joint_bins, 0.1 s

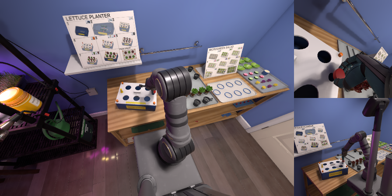R joints -13 22 -9 120 -65 23 101, 496 -30 893, -1 0 -100, 78 -63 -1, 26, tips 13 19 104, 21 58 106, 5 59 105. Torso joints 555. Base. Head -13 55. Camera 10 142 1516, 56 -13 -82, -23 -97 0

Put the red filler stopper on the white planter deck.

128 128 128 128 128 128 129 38 128 128 128 128 128 128 128 128 128 128 128 128 128 128 128
